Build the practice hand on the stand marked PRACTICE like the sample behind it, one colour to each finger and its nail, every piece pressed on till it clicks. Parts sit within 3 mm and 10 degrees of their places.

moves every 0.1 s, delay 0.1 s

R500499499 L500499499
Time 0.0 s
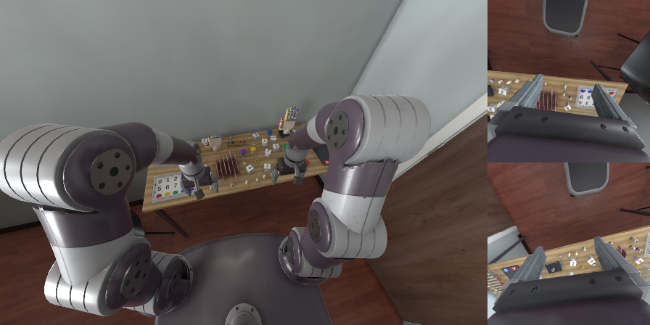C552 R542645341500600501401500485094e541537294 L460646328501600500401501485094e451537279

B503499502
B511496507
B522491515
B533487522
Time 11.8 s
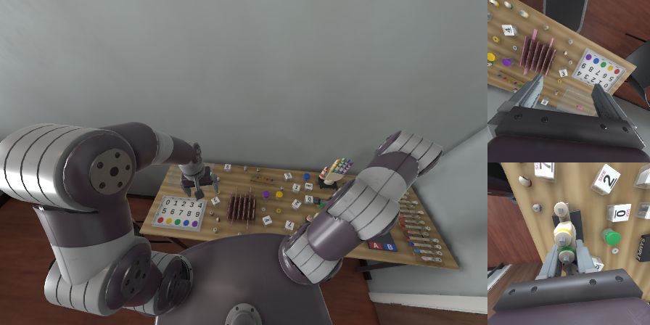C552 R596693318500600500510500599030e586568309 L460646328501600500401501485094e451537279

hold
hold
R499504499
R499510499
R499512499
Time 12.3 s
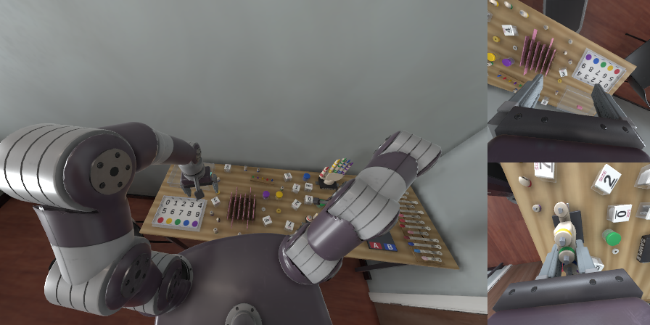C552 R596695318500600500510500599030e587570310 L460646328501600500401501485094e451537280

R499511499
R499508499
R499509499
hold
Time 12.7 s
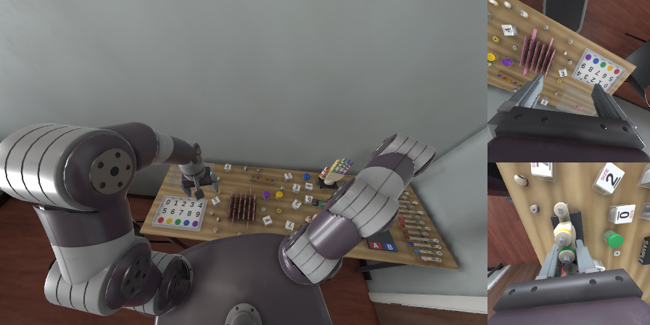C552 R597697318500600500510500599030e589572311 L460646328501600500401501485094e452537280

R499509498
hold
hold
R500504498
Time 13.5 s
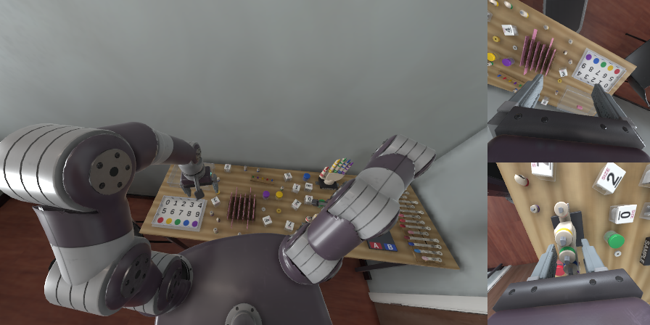C552 R596697318499600500510500599048e587572310 L460645328501600500401500485094e451537279

R498497500
R499489500e500490501 Le500501500
R499478500500499499500e494480496
R497464500500495500500e485468490
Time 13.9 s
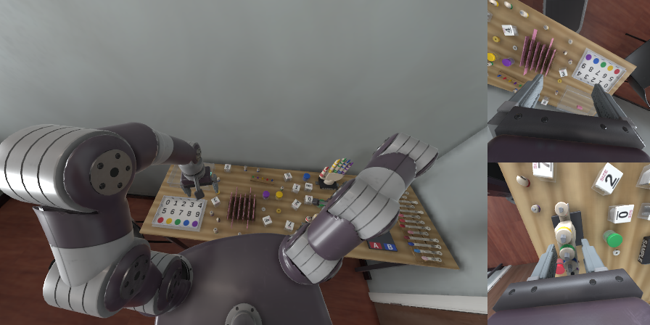C552 R596693318500600500510500600048e586568309 L460646328501600500401500485094e451538279

R493455502500488500479
R480458509500480500500
R466468515499472500500
R455482520499465500500
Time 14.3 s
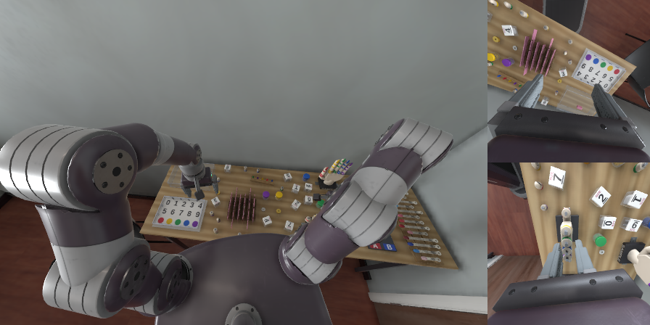C552 R588678322501600500483500599027e574555306 L460646328500600500401500485094e451538280

R450495523500462501500
R448507523500460501500
R449514522500459501500
R450520520500459501500
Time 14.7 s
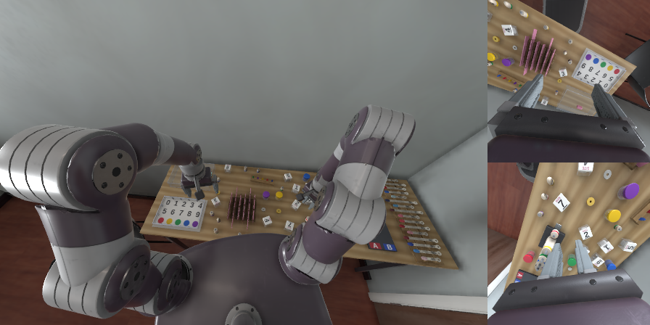C552 R568679331501600499434501575027e560555315 L460646328500600500401500485094e451538280

R451525519501459501500
R452529519501459501500
R453531518500460501500
R453530517500463501500
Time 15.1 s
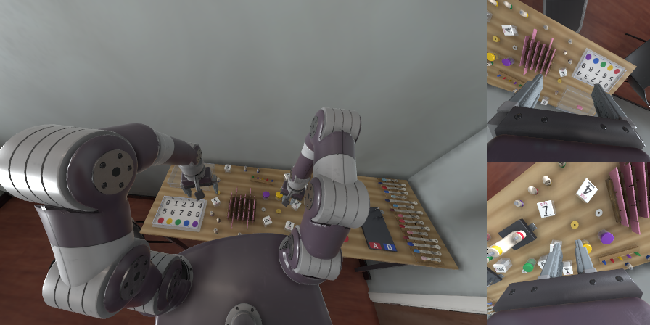C552 R549690340501600499404501526027e547565327 L460646328501600500401500485094e451538280

R455527515501467501500
R463519512501476501500
R473510508501485501500
R485503504
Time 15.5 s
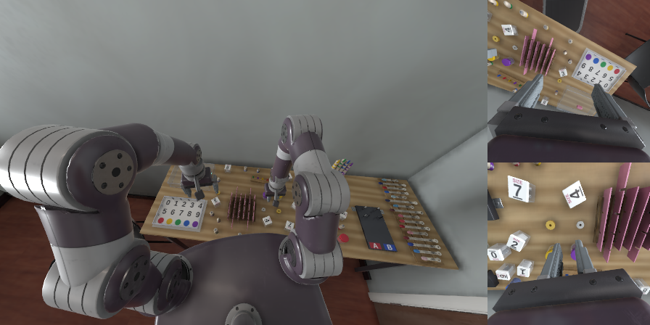C552 R533698345501600500400500491027e535573333 L460647327501600500401501485094e452538279

hold
R499500499
hold
hold
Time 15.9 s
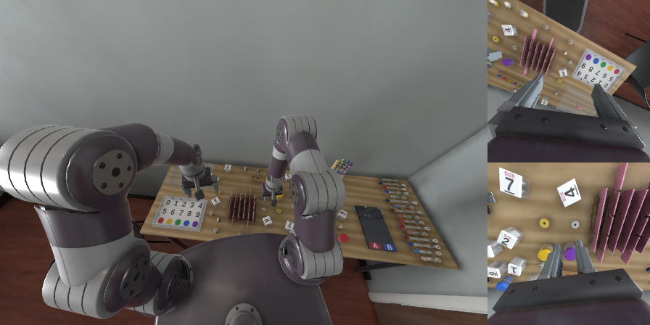C552 R532699346500600500401500489027e533573334 L460647327501600500401501485094e451538280

R500499500500499500500
hold
R500499499 B500497497
B501489488
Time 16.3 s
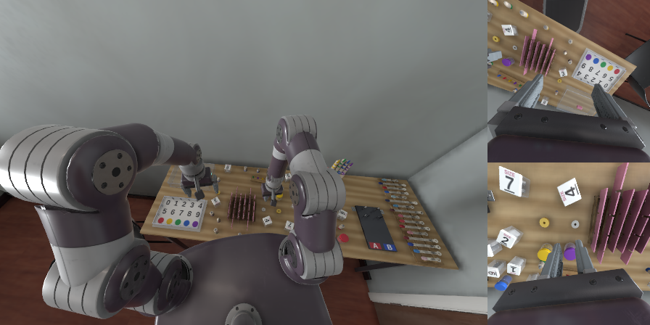C552 R532699346500600500401500489027e534573334 L460647327501600500401501485094e452538280

B502477476
B502464463
B502453451
B502444441
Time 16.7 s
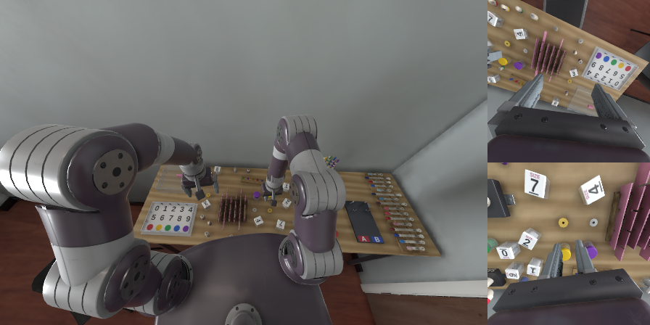C552 R533699346500600500401500489027e536574334 L461647328501600500401501485094e454538280

B502438435
B502434431
B501432429
B501433429
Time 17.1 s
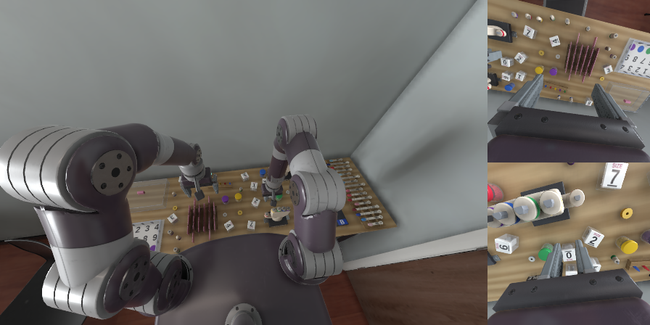C552 R532699345500600500401500489027e534573333 L460647327501600500401501485094e452538279

B501437433
B502443439
B502450448
B502460458
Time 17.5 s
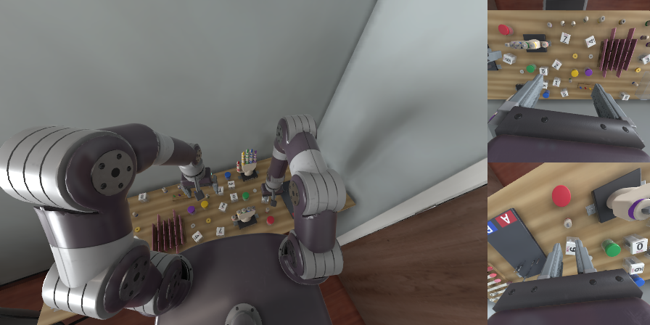C552 R531699346499600500401499489027e528573333 L459646327500600500401500485094e447538277

B502472470
B501485484
hold
hold
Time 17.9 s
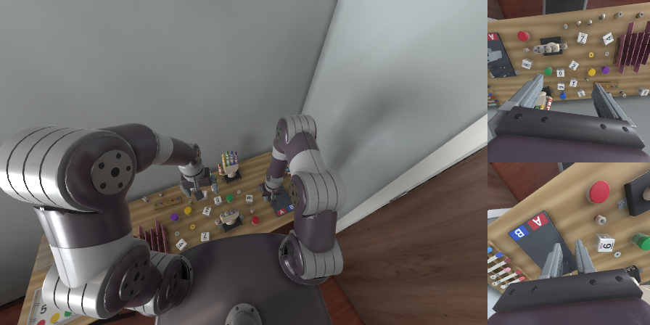C552 R530699346499600500401499489027e531573333 L458646327500600500401500485094e449538279

hold
hold
hold
hold
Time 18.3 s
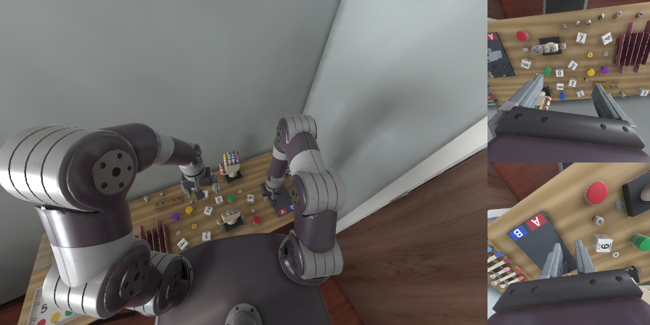C552 R532699346500600500401500489027e534574333 L460647327501600500401501485094e452538280

hold
hold
R502499502500492500500 L490504501501498500460
R506499507500483500500 L480511505502495500460
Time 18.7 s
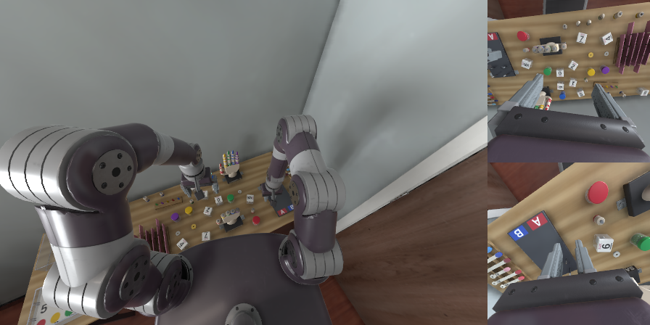C552 R532699347500600500401500485027e534574334 L459647328501600500401501484086e451538280

R510500512500471500500 L466520509503490501460
R512500515500461500500 L454527513504486501471
R513500517500455500500 L446531515505483502500
R513500516500455500500 L442533516506481503500
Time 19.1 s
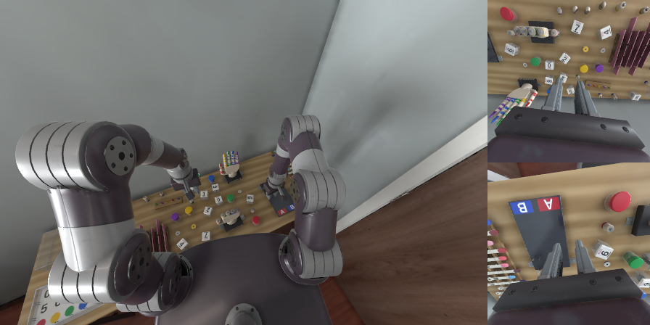C552 R536699352500600500416500445027e537574335 L444656332500600504405501470026e447541286

R511500513500464500500 L441534515507480504500
R508499509501476500500 L441534515507479505500
R504499504501488500500 L441534515506479505500
L441533515506479506500
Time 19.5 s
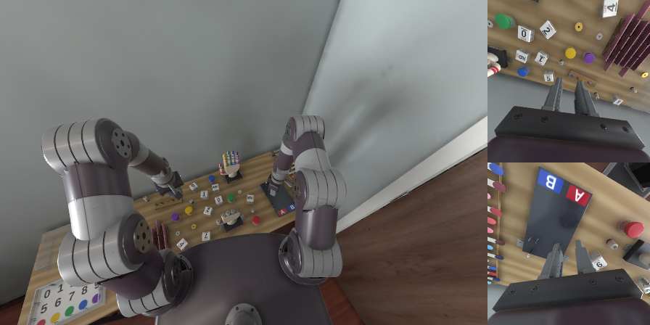C552 R540699357500600500449500414027e541576336 L420671339493599511417501444026e436550298

L440533516506478506500
R500499499500500500500 L439532516506478506500
L439532515505478507500
L439531515505479508500
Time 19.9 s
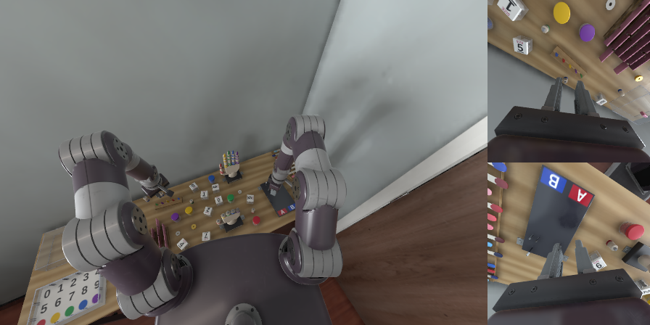C552 R541699357500600500451500413027e541576336 L393687346481597514441500419026e420569307

L439531515504480508500
L439531515503480507500
L440530514503481507500
L444528513503484507500
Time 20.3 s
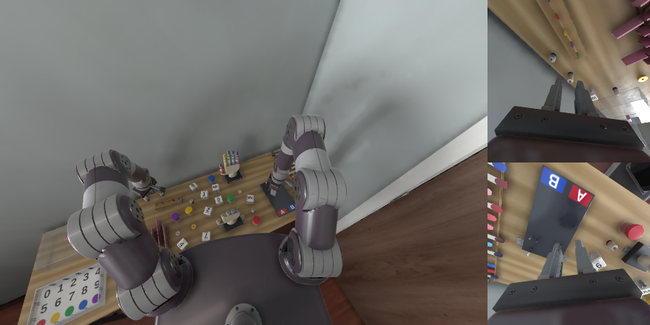C552 R541699357500600500451500413027e541576336 L369701352470595511466500406026e410589311

L457521510502488505500
L471513506501492504500
L485505503
L495501500
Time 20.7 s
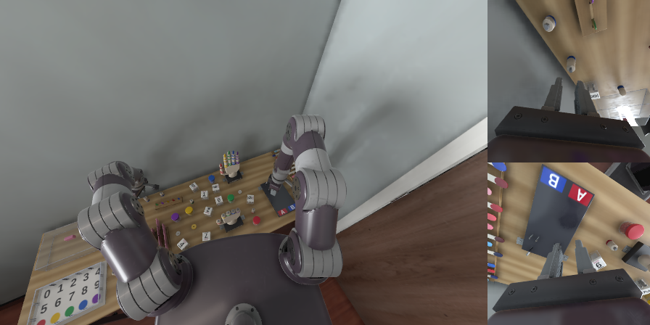C552 R541699357500600500451500413027e542575336 L356708355464593508478499403026e405602313

L500499500501500501500
hold
hold
hold
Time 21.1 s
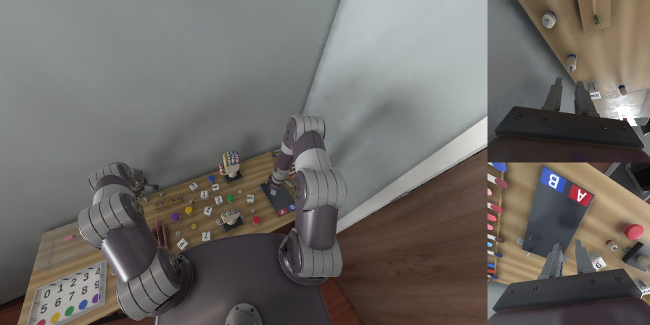C552 R541699357500600500451500413027e541576336 L356708355464593508478500402026e405602313

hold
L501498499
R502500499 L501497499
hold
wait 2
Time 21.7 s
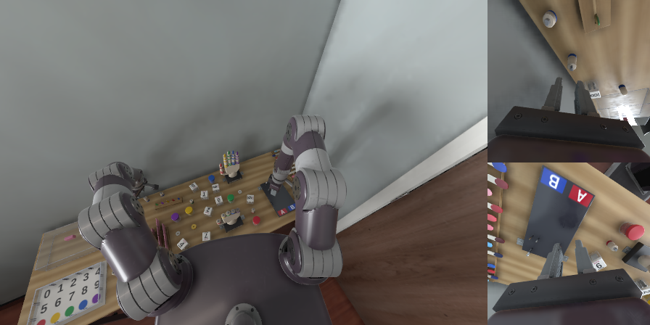C552 R541699357500600500451500413027e542576336 L356707356463593508478500402026e405602313

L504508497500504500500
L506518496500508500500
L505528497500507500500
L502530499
